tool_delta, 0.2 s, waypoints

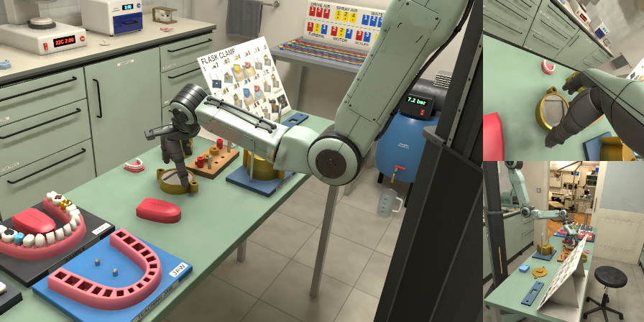R -136 584 1011, 10 99 5, -41 0 91, 114, tips 20 -10 148, 31 123 150, 8 123 150, -13 48 80. Base. Camera 1489, 3 48 88, 100 -6 0

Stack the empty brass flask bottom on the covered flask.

R502501516500500500501t500499500i500499500m500500500r500500500
